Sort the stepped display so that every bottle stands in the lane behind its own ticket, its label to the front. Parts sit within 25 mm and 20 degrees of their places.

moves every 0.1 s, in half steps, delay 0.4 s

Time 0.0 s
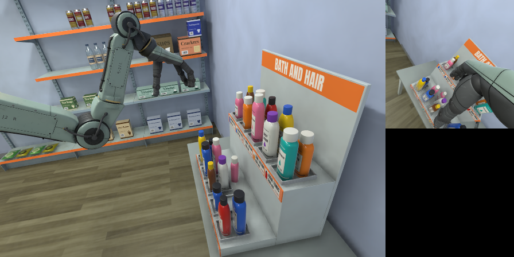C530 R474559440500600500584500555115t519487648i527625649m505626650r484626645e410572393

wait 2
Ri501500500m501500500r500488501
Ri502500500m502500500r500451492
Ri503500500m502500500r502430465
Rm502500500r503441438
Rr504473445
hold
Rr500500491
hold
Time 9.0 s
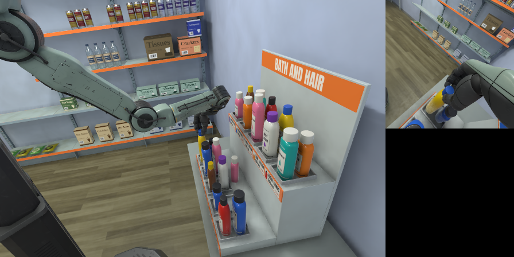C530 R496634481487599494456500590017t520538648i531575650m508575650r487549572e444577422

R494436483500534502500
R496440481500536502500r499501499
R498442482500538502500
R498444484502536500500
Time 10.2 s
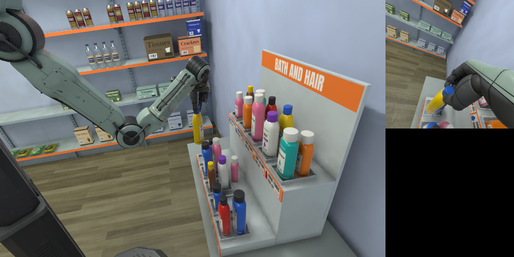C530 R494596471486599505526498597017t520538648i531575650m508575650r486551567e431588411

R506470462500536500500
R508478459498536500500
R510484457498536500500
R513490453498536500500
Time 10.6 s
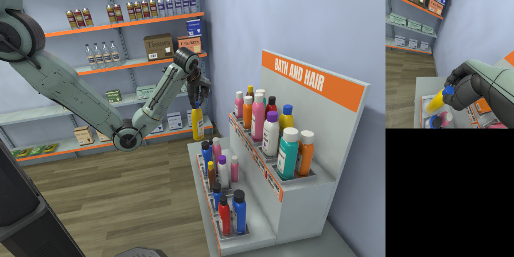C530 R494587465488599510553498585017t520538648i531575650m508575650r486551567e429589409

R515496451498536500500
R515498451498536500500
R515500449498536500500
R515502449498536500500
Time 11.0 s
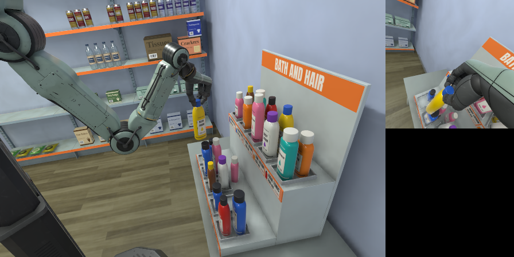C530 R497583456491599512574498567017t520538648i531575650m508575650r486551567e427591407

R515504449498536500500
R515506447496536500500
R515506447496538500500
R517508449498538498500
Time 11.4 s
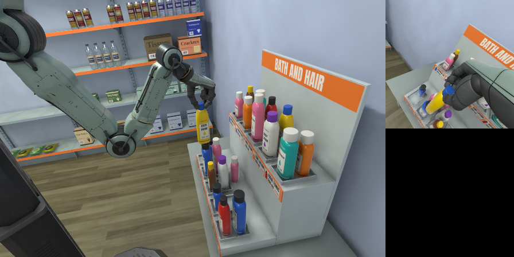C530 R501583445495599514590499544017t520538648i531575650m508575650r486551567e424592404

R517508451498536498500
R517510451498536500500
R519512452498536500500t504533486i497482493
R519516454498536500500
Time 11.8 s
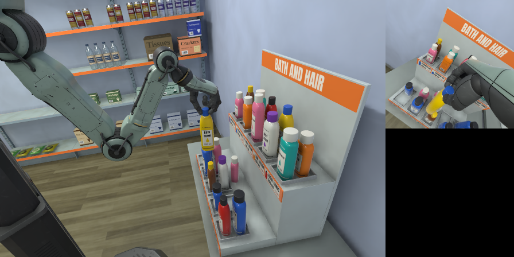C530 R504585433499599513599499516017t520538648i531575650m508575650r486551567e421594402

R518518456498538500500
R518522460498538500500
R520526464498536498500
R521530466498536498500
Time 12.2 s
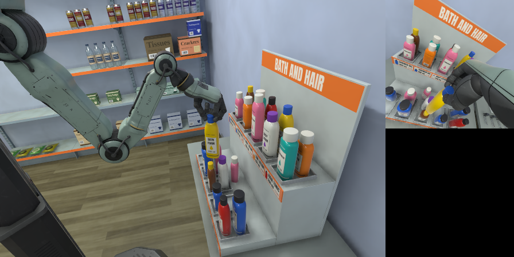C530 R509587422503599513599499489017t520538648i531574649m508575650r486551567e419594401

R521534470498536498500
R520538476500538498500
R520542480500538498500
R520544482500536498500
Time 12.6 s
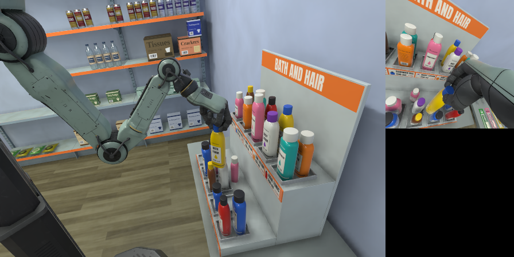C530 R514593413506599511592499461017t520538648i531574649m508575650r486551567e418595401

R518548484500536500500
R514552485500536500500
R507556487500536498500
R502562484500536500500
